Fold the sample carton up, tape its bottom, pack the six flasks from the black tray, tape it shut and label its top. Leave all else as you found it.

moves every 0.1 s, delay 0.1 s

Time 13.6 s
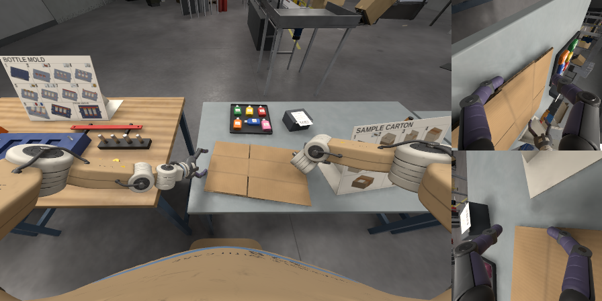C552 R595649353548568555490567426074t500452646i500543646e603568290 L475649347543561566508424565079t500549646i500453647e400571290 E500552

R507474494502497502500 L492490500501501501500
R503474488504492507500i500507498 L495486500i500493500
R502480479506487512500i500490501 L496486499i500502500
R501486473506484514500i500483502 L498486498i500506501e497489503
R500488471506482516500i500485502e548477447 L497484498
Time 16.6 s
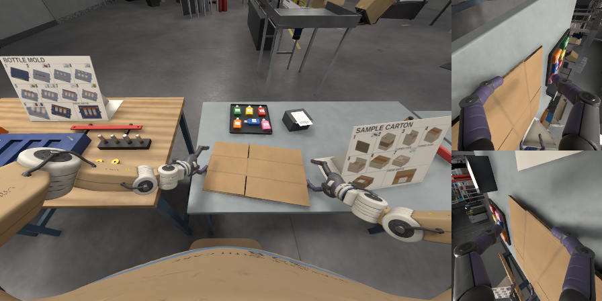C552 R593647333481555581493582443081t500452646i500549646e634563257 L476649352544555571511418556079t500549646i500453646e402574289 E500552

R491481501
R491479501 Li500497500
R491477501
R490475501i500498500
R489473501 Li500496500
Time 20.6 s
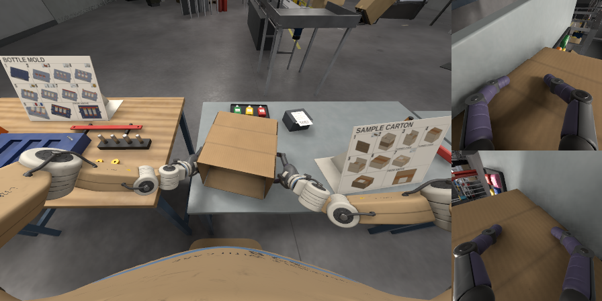C552 R551643340477552582488582444081t500451646i500548647e616577273 L477648351545554571510418557055t500536646i500464647e403574289 E500552

R490498500499500498500i500501500
R490498500500500499500
L505498498i500498500
L506498497
Ri500503501 Li500499500
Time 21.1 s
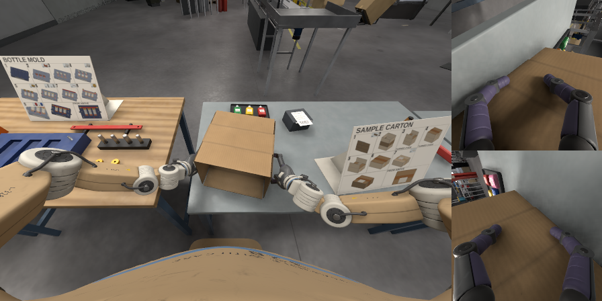C552 R550645340480554582491582444079t500450646i500547646e613579275 L477649352544554572509418557055t500536646i500464646e403574289 E500552

Rt500502501 Lt500501499
R493492499497499501500 L506493496497501499500
R493481498492499502500 L506481494492501500500
R492472497488498503500t500502500i500503500 L506471494488501500500e492470512
R492468496487498504500 L507468493487502500500t500501501i500500501e495466513
R492468495485498504500i500501500 L507468492485502501500i500501501e498467512
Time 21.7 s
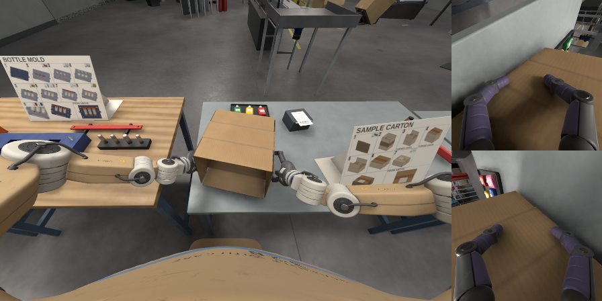C552 R549639339480562576490576436079t500453647i500549647e618572276 L476643351543562566510424565056t500535645i500463646e399567291 E500552

R492471495484498505500t500503500i500493500 L507471491484502501500e504470512
R494475496483499504500t500506500i500487500 L508474490483502501500
R494477496482499504500t500507500i500486500 L507477489483501501500t500501500i500501500
R492479494482499504500t500506500i500488500 L505478487483501501500
R491481492483499503500t500502500i500495500 L504479485483501501500
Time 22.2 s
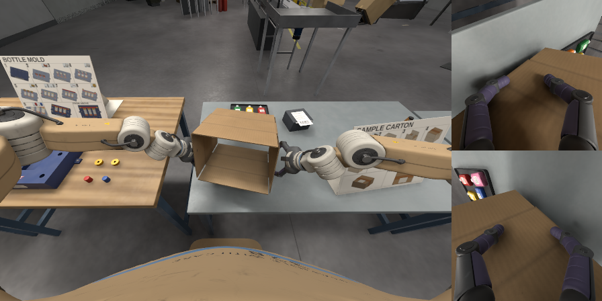C552 R549627336475579556487554417072t500456646i500545647e619557283 L475631347539580546513446583056t500536646i500464647e399551297 E500552

R491481491483498503500t500499500i500499500 L504480484482500501500
R490482491483498504500i500501500 L503482482482499501500
R489484490483498504500t500499500i500502500 L502483481483499501500
R488486489484498503500t500498500i500503500 L501484481484499500500i500501501
R488487488484498503500i500504500 L500486480483499500500
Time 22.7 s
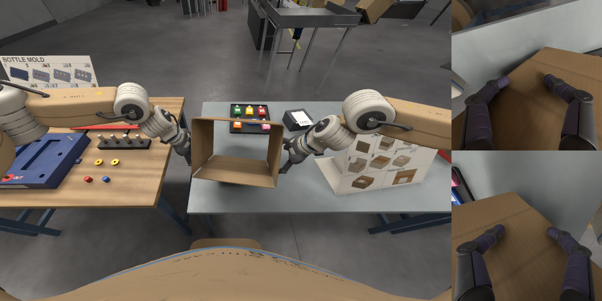C552 R547620331471592528487525404069t500455646i500541646e615548289 L473623338534592520512475596056t500536646i500464647e403542299 E500552

R488489488483497504500e486490511 L500488479483499500500
R488491488483497504500t500498500i500505500e484487513 L501489480484498500500i500501500
R488492488483498503500e483485511 L501490480483498500500i500501500
R488493488484498503500t500498500e482486512 L501492480483498500500t500500501i500501500
R488495489484498503500e479490513 L501494482484498499500
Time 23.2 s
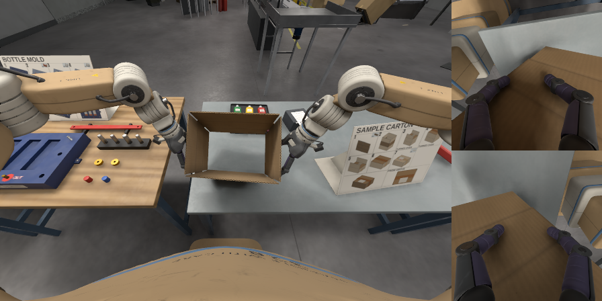C552 R544616324468595497491494401070t500455646i500542646e608541294 L469618327531595491509506599055t500537646i500465647e406537301 E500552

R489497490484498502500e476491514 L501496483484498499500
R489499491484498502500e473492513 L502498484483499499500e521497506
R490499492484499503500e470494513 L503499486483499500500e525494506
R490499494484499503500e465495513 L503498489484499500500t500499500e530495505
R491500495483499502500i500505501e459497513 L504499490483499499500e539501506
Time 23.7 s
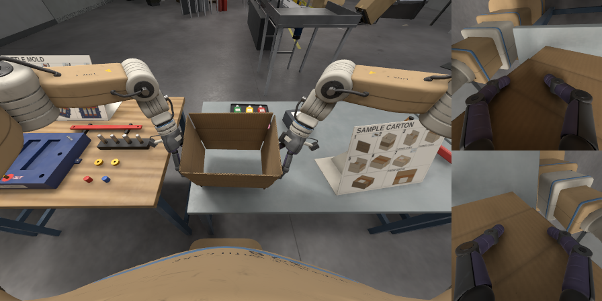C552 R541616318466587465495461408070t500454646i500541646e594536301 L467617318530587462504539592055t500537647i500465647e416535303 E500552

R491499496483500502500e452500513 L504499492483499499500t500500499i500501500e546505505
R492502498488500502500e458504509 L505503495488500499500t500500499e541509503
R493510498495500501500 L507510497495500499500e527512501
R494515497 L507515497e516515501
R493515497 L506517496e511516501
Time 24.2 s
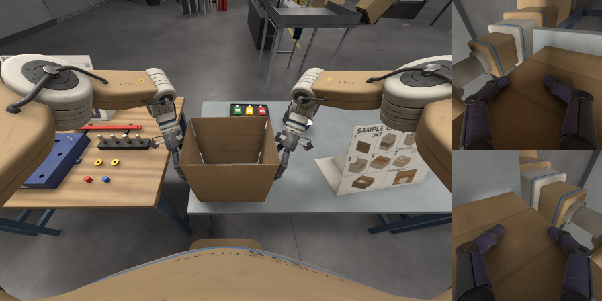C552 R540619317465577447497443418070t500455646i500542646e580537304 L466618316530578445503557582055t500534645i500463646e429537304 E500552

R492510498 L505513497t500503501i500504500e508512500
Li500505500e506507500
R492502497 Lt500505502i500506500
Lt500506502i500507500
L506501497i500507500
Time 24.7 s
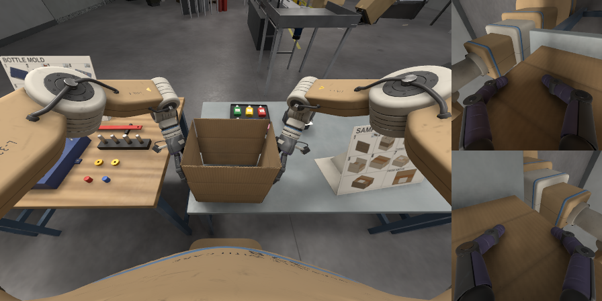C552 R540623317465577447497442418076t500456646i500548646e577541305 L466623316530578445503557582055t500533645i500461646e431541304 E500552

R494500494500498501500 L506501500500497499500t500506501i500507500
R496500489500493501500 L507501506500491499500t500507501i500508500
R497500484501488501500 L509501512500487498500
R497500481501485500500 L511501514501485499500i500508500
R497500485500487500500 L511500511501487499500
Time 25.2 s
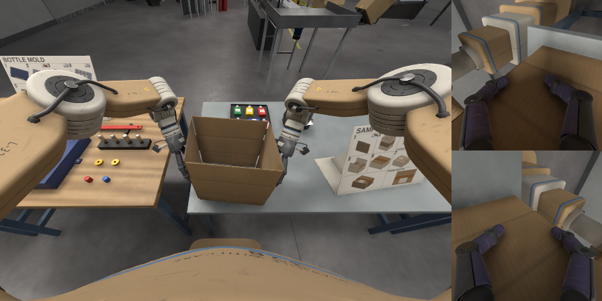C552 R541624314470577444505443418076t500455646i500548646e576539305 L467624319536577448494558581057t500538647i500464646e431543304 E500552

R498499493 L508500508501491499500
R501498504500501501500 L502500503501499499500t500499500
R505498513500508501500 L494500496501508500500t500498500i500500501
R512498518500512500500t500495501i500501501 L485499493501512500500t500510499i500484501
R518499518500513500500t500486502i500512501 L478498492500513500500t500522499i500468500
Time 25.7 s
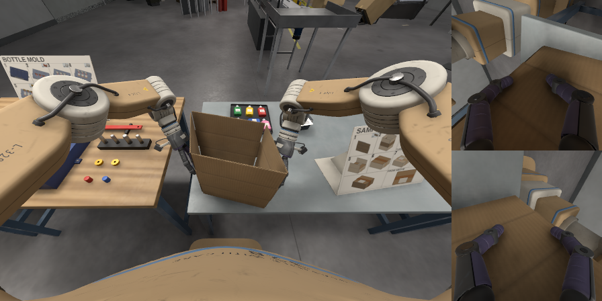C552 R541624314473577442510443419077t500454646i500547647e573539305 L469624323540577451489557581053t500540647i500470646e432544304 E500552

R522489517505509502500t500477501i500523501 L474492490500509501500t500530499i500458498
R524471514512502505500t500479499i500523499 L474481486501502502500t500522500i500470498
R523455515519495507500 L476469479501495503500i500486498
R518447518524490508500t500495498 L482456474502490504500t500506500i500497500e434468486
R511444523528486508500t500498499 L490447472502486505500e433465479
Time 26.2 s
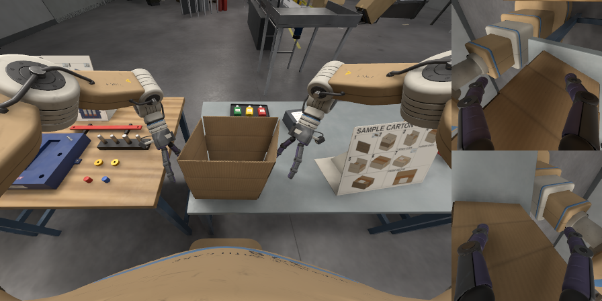C552 R552614325463583458506456410126t500427647i500572647e588531301 L456617318534579448495556583126t500572646i500426646e419535303 E500552

R502447527530485506500 L500446471502485505500t500501500e449471476
R491450531532484504500 L510447474503484505500e465477478
R480455530532483501500 L520448479503483506500
R469458524533482499500 L528449486504482506500
R461461516534482497500 L534451492505480506500
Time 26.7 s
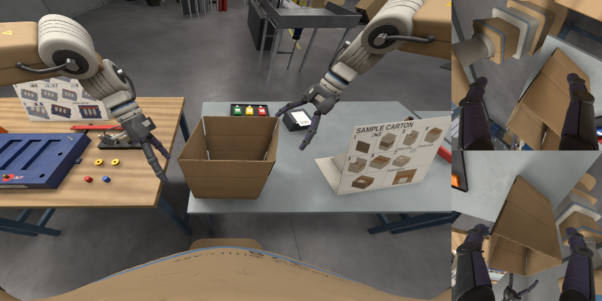C552 R551587342461592497536512407126t500425646i500574647e602513292 L458590306538586465467548581126t500575646i500426647e392520291 E500552

R468472507526487497500 L528463496504484505500
R484486502512494498500 L514482498
L504495499
hold
hold
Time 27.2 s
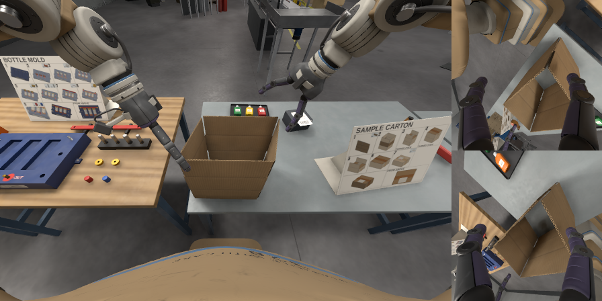C552 R539575348463590522553540426126t500425646i500574647e601506290 L468575305537590478447540575126t500575646i500426647e395513291 E500552

hold
hold
R501499498
hold
hold
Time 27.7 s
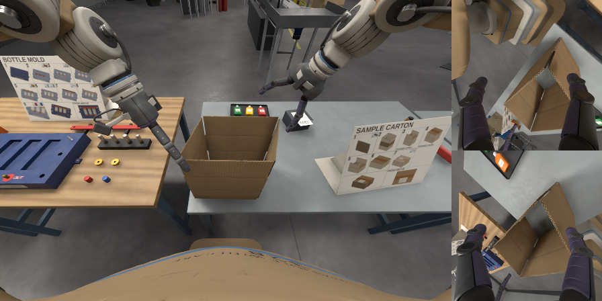C552 R539575347463590522553540426126t500425646i500574647e601507289 L468575304538590478447541575126t500575646i500426647e395513291 E500552

hold
R488494491493514503500t500512500i500488499 L499496499e501495498
R477489484485529505500t500513500 L497494499499500500500e501492497
R472487481482535505500t500511500i500490499 L496492498e500492497
R472488480482535504500t500507500i500489500 L496492498499499500500e500493497
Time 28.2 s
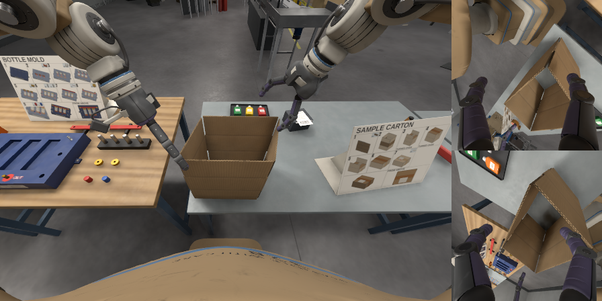C552 R533573343464591520529531409108t500437646i500562647e599506290 L468574304538590477447541574126t500575646i500426647e395511290 E500552

R473489479482536503500t500506500i500488500 L497493498e500494497
R476490479483536503500t500505500i500488500 L497493499499500499500
R477491478484536502500t500506500i500489500e476493503 L497492499
R478492477484536501500t500507500i500495500e474489500 L498493498498500500500
R479493476485537500500t500508500i500496500e474486497 L498493497
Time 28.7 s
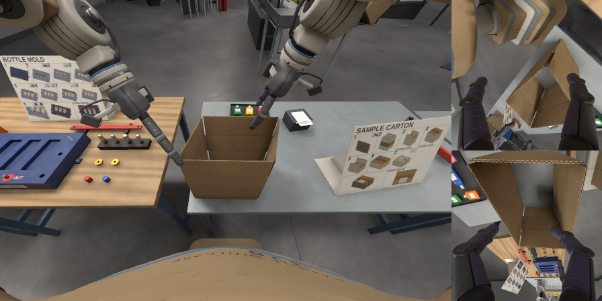C552 R519568332470595512463501407082t500447646i500546647e587502293 L466570304539589476447543573126t500575646i500426647e394509288 E500552

R481494477486537499500t500508500e475488497 L498493497499500500500
R483495476487538498500t500503500i500487499e475488496 L499492497499500500500
R484496476488538498500i500499500e476486493 L501492496e502493498
R486497476489537497500t500501500e476488492 L503494496e502492497
R487497476490538497500t500502500e476491493 L504495496e503494498
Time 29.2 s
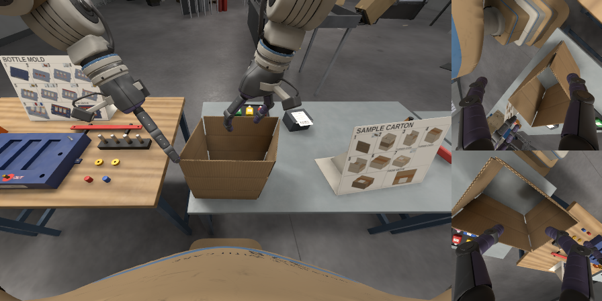C552 R509566319481598506409485461070t500454646i500541646e572493289 L466567303539588474447545572126t500575646i500426647e395505286 E500552

R488498475491539496500i500502500e477491492 L505495497e504495500
R489499476492538495500e477492492 L506494498502500500500
R491500476494538495500e477493491 L506494500
R491500475495539495500e478493490 L505493501502500501500
R492500475496539494500e477495491 L504493502503500501500
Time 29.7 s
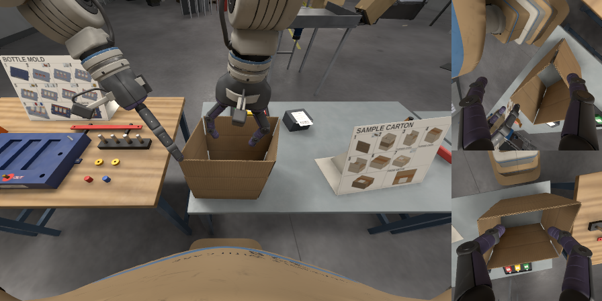C552 R503566306494600503406493534070t500456646i500543646e560488284 L468564304538589476447543573126t500575646i500426647e397503286 E500552

R494501478496536494500e479498492 L503494502
R497501485498523496500e487499495 L502496501
R500500494499508499500 L502497500501500500500
L502498499
hold
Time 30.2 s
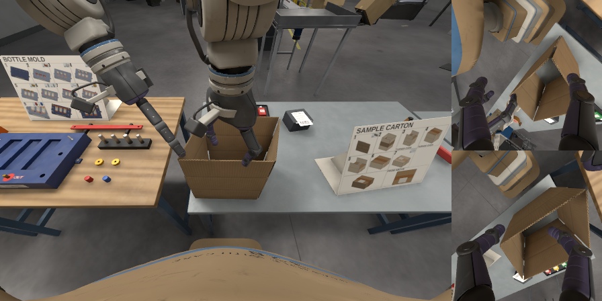C552 R502566300500600500423500564070t500456646i500543646e554488282 L469563305538590478447541574126t500575646i500426647e398502286 E500552

R501499499
hold
L502499498
hold
hold
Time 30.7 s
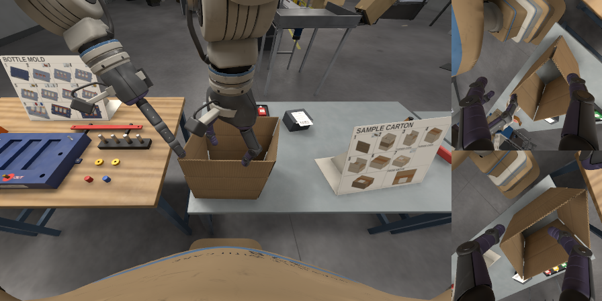C552 R501566300500600500423500564070t500456646i500543646e554488282 L469563305538590478447540574126t500575646i500426647e397502285 E500552

hold
L501499499 B500499500
B496492499
B490480498
B486469497
B484465497
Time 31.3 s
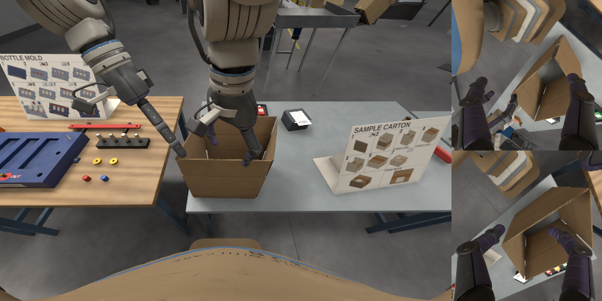C552 R502566300501600500423501564070t500456646i500543646e557488281 L470563304538590478447541574126t500575646i500426647e400502285 E500552

B486470497
B491482498
B500490499
B510486499
B520476498
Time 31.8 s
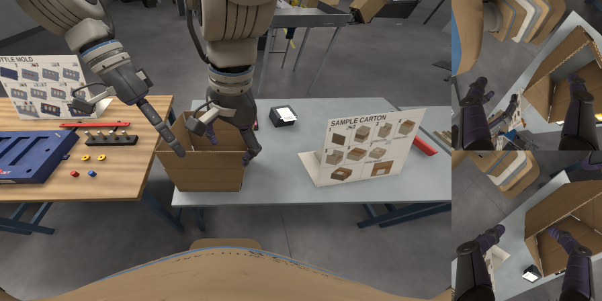C552 R501566301500600500423500564070t500456646i500543646e555488284 L468563305538590478447540574126t500575646i500426647e399502288 E500552

B526469497
B527469497
B520476497
B510488498
hold
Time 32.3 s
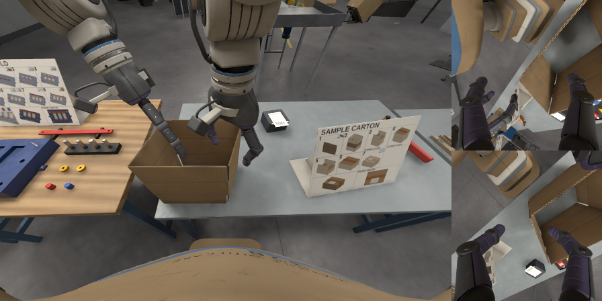C552 R501567300499600499423500564070t500456646i500543646e552488281 L469563304537590478446540574126t500575646i500426647e395502284 E500552

hold
hold
hold
hold
hold
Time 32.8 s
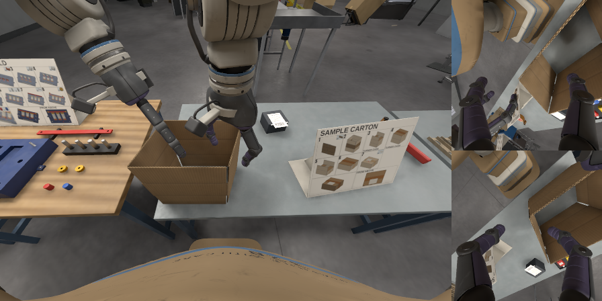C552 R502566300500600500423500564070t500456646i500543646e554488282 L469563305538590478447541574126t500575646i500426647e398502286 E500552

hold
hold
hold
R502505499 L490506521502497506500t500496500i500505500
R502511499 L478514542504494512500t500488500i500512500e526485503
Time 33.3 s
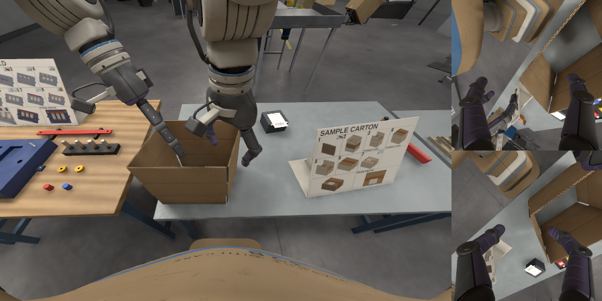C552 R501566300500600500423500564070t500456646i500543646e554488282 L469563305538590478447540574126t500575646i500426647e398502286 E500552

R502513500 L472517551506493515500i500512500e533484504
R503513499 L471516552507493515500t500491499i500511499e535491508
R502513498 L471516550507493515500t500493499i500511499
R501513498 L471517550508493515500t500494500i500511500
R502513499 L472517550509493515500t500494500i500513500
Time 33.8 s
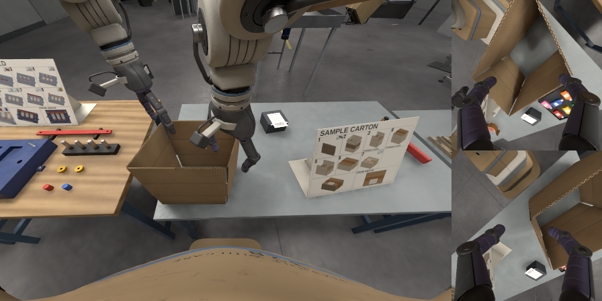C552 R502574300500600500423500564070t500456646i500543646e554492286 L452573333515598490430518569096t500558646i500445646e417498291 E500552

R502511499 L474515547509493514500t500493500i500506500
R502506499 L484508529506496509500t500492500i500505500
L494502510t500492500i500504500
R501499498 L500499500t500498500i500502500
R500499498 Lt500495500i500515499
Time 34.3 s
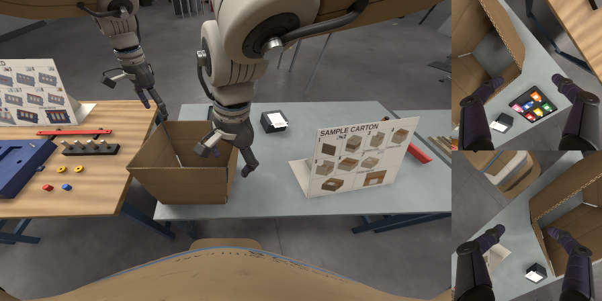C552 R502578300500600500423500564070t500456646i500543646e554494287 L442578349500600499423501564076t500548646i500455646e428502294 E500552

Lt500499500i500501500
R501499499 Lt500497500
hold
R502499499
R502499500 L501500498
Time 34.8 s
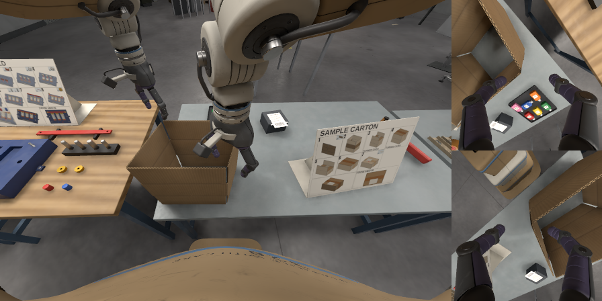C552 R502579300500600500423500564070t500456646i500543646e554494288 L442578350500600500423500564070t500544646i500458646e428502295 E500552

hold
hold
hold
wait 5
R502512499 L502512498
R502525499 L503526498
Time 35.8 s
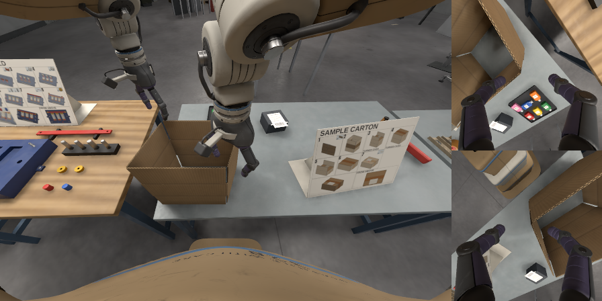C552 R502579301500600500423500564070t500456646i500543646e554495289 L443579350500600500423500564070t500544646i500457646e427504295 E500552

R501531499 L502533498
R501530499 L501532499
R501529498 L501532498
R501529498e496517508 L501532498
R502529498e496517508 L499529499
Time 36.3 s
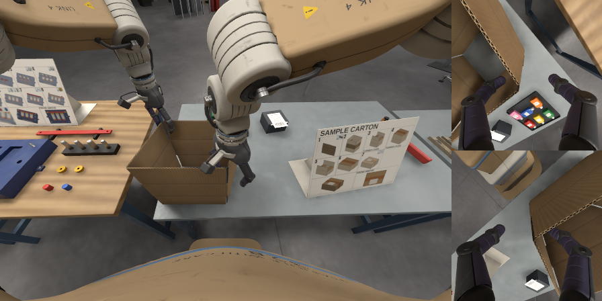C552 R502594301500600500423500564070t500456646i500543646e553504294 L443596350500600500423500564070t500544646i500457646e424511299 E500552

R503528497e498517508 L496524502
R507518493 L492513506
R512506490 L488503507501499500500e501513504
R515500489500499501500 L483498504501497500500e494510502
R517499490500497501500 L479499498500494500500e489506500
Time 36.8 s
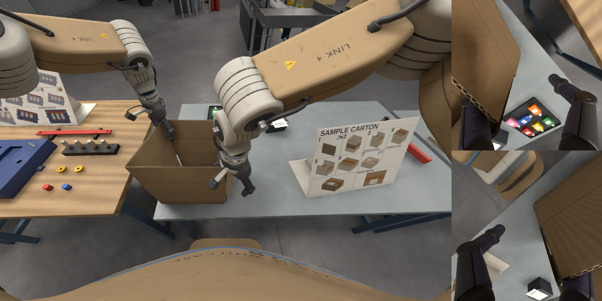C552 R506606298500600500423500564070t500456646i500543646e555510297 L439606353500600500423500563070t500544646i500457646e421520301 E500552

R519499492500494500500 L478499495500493500500e486504499
R520498495500492500500 L479498493500493500500
R522498498500491500500 L479498491500492500500
R522499500500491500500 L479498489500491500500
R522499503500490499500 L481498487500491500500
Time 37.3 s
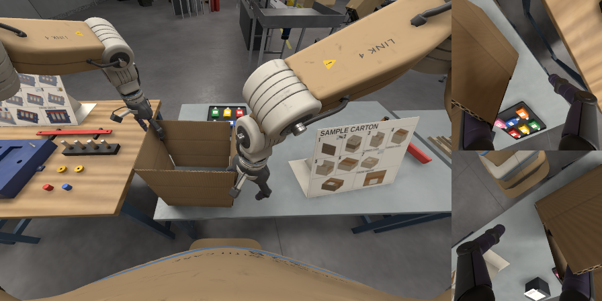C552 R515606296499600500416499554071t500456646i500544646e562508298 L428606351500600500416500554071t500544646i500457646e413520300 E500552

R521499506500489499500 L482499486500492500500
R518499509500488500500 L483499484500492500500i500501501
R513499511500490500500i500497501 L485499482499492500500
R500499505500497500500 L492499484499494500500
R488499498501504500500i500496500 L500499488i500503500
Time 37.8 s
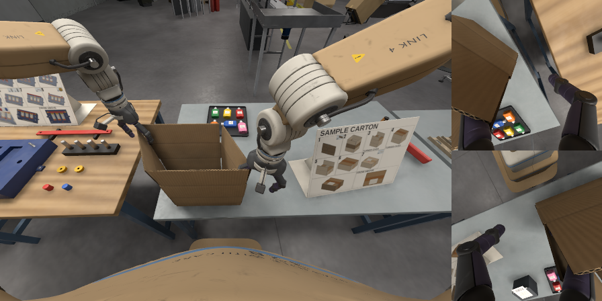C552 R524606300500600499407500536073t500456646i500545647e571508298 L418606343500600500408500538072t500544646i500455647e398519294 E500552

R481499494501508500500i500496500 L510499494499503500500i500503500
R480499493500509500500 L518499501500507500500i500503500
R481499493500509500500e479500498 L523499505500509500500
R482499493500509500500 L524498505500509500500
R481499493500509500500 L524498504500510500500
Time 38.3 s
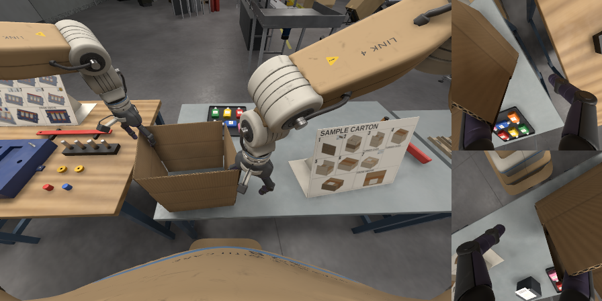C552 R515606298500600500412500548069t500456646i500542647e562508298 L424606343500600500411500545070t500544646i500458647e402519296 E500552

R480499492500509500500 L524498505500510500500i500501499
R481498492501508501500i500500499 L523499505500509500500i500500499
R482495493501507501500i500501500 L522496504500509500500
R489481496500505500500i500502500 L516483502500507500500i500498500e519488501
R496465498500502500500 L510469501501504500500e515479497
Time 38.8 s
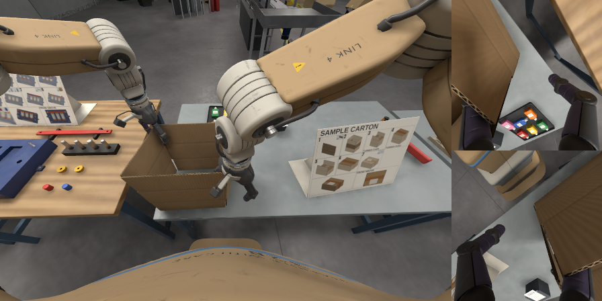C552 R504605295500600500421500561068t500456646i500541647e552509296 L436606346500600500420500560069t500544646i500459646e412519299 E500552

R500458498 L505459499
R501457498 L502455498
R501457499 L501454498e517475492
R501461499 L501457498e520475491
R501476499 L501472498
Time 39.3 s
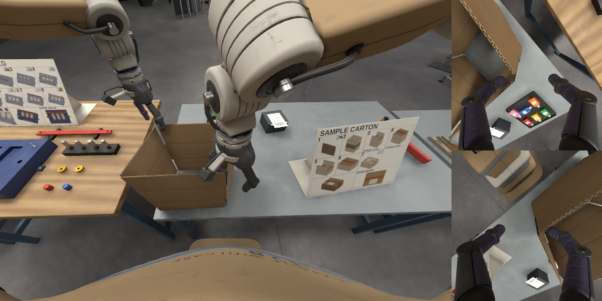C552 R503585295500600500422500562070t500456646i500543647e556497290 L438585347500600501422500563070t500544646i500457646e418506295 E500552

R501492499
hold
hold
R501499498
hold
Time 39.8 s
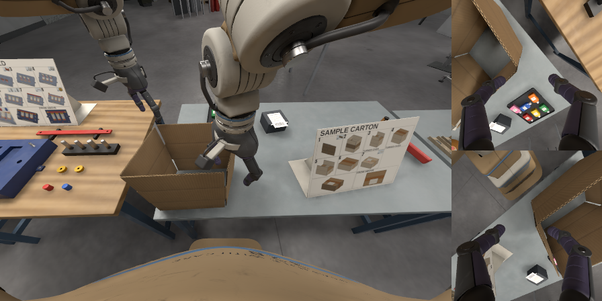C552 R503579295500600500422500562070t500456646i500543647e556494288 L438579347500600500422500563070t500544646i500457646e420501293 E500552

L501498498
R501499498 L501498498
L501498498
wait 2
R510495508502484502500t500494500i500507500 L506495491498503498500t500506500i500494500
R518492518505468503500t500482500i500518500e524490497 L511492485496506496500t500517500i500482500
